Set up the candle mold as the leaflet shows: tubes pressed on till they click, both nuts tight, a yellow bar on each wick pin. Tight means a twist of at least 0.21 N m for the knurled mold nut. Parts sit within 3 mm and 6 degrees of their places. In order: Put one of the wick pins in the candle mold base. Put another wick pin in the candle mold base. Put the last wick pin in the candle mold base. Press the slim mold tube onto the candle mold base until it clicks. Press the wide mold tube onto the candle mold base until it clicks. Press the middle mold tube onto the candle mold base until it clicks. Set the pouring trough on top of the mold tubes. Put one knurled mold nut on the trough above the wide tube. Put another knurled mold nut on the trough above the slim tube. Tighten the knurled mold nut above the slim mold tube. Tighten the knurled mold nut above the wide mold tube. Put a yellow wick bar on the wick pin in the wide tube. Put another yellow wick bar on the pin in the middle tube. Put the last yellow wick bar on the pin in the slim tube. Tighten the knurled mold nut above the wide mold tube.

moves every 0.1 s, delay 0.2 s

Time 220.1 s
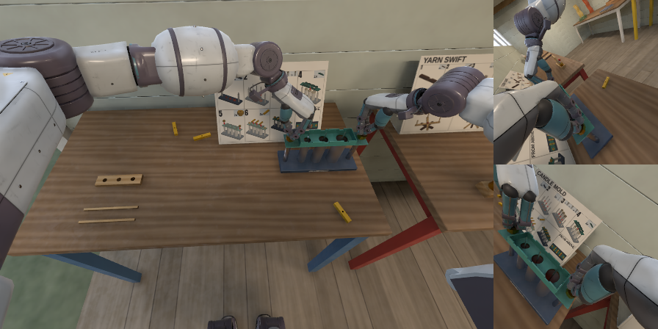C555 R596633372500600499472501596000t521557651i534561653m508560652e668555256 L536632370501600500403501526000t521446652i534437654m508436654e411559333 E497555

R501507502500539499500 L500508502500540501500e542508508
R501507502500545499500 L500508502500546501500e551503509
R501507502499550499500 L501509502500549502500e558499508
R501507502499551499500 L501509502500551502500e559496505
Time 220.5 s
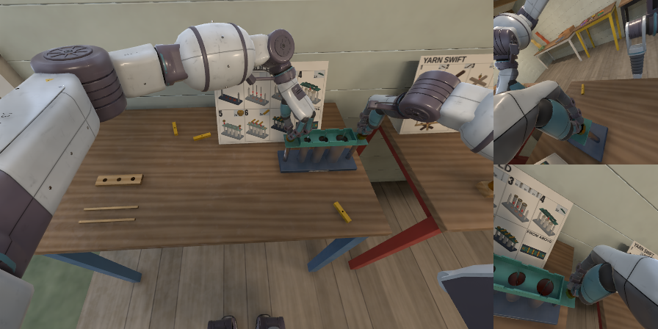C555 R596633373499600500518500598000t521557651i534561653m508560652e666560260 L536632371502600501425501566000t521446652i534437654m508436654e424563336 E497555

R500507502499540499500 L501508502500540502500e546496503
R500507501499520498500 L501508502500520501500e524499501
hold
hold
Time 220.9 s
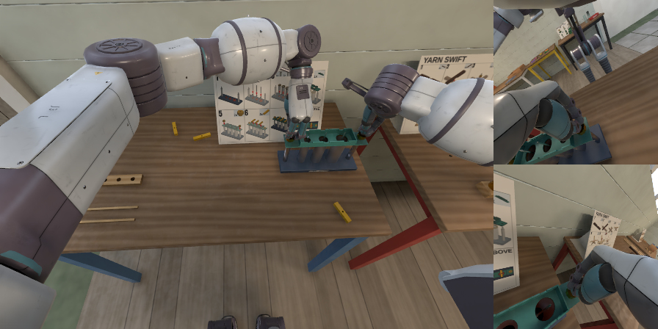C555 R596633373498600501576501565000t521557651i534561653m508560652e658571273 L536632370502600500483501599000t521446652i534437654m508436654e445562338 E497555

hold
R501500502 L501501502
R501494501499496500500 L500496502500497500500
R501494502499478500500 L500495502500478500500
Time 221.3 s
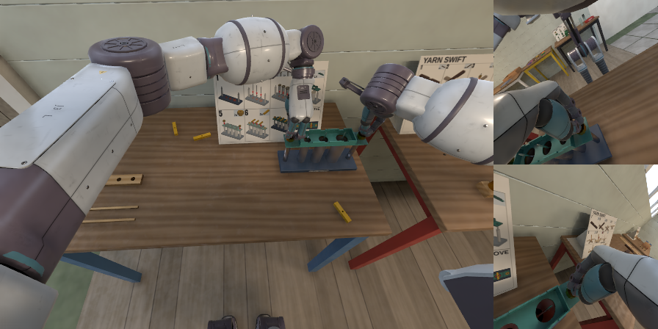C555 R596633373500600501579500561000t521557651i534561654m508560652e657573275 L536632370501600500488500599000t521446652i534437654m508436654e447561338 E497555

R500496500500459500500 L500496500500458500500e455502496
R499500497500450501500 L499500497500450499500e445503494
R499500497500449501500 L498500497500450499500
R501501499500455502500 L499502499500455498500e449500490
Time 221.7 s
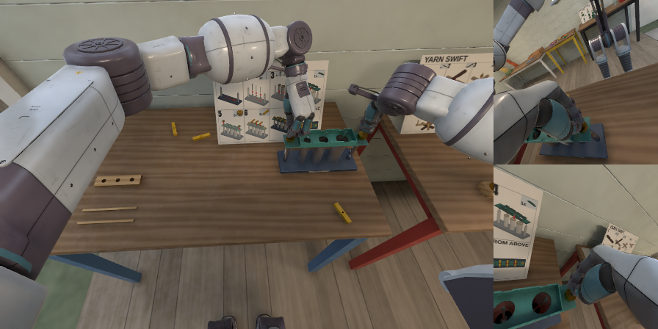C555 R596631372501600499548500588000t522558651i535562654m508560652e661567267 L536630370499600500449499586000t521446652i534436654m508436654e437561337 E497555

R502503500500462502500 L500503501500461498500
R502503501500465502500 L501502501500465498500
R501503500500467502500 L501503499500468498500e471488494
R501502500500470502500 L500502498500470498500e477480496
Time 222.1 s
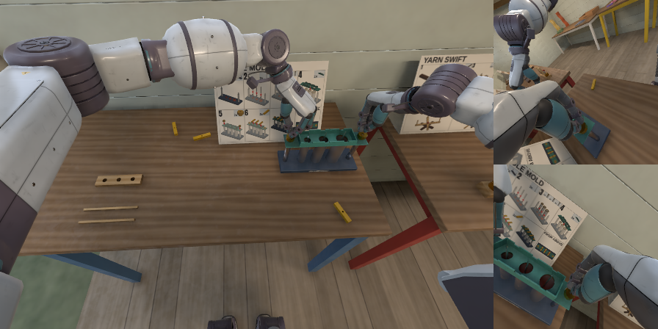C555 R596631372502600499486501599000t522558651i535562654m508560652e667557256 L536630371498600501408498538000t521446652i534436654m508436654e417559334 E497555

R500501500500472502500 L500500499500471498500e484470498
R500501501499472502500 L500501500500472499500
R500502501499472501500e497503510 L500502499500473499500
R500502501499472501500 L500503499500473499500e492496497
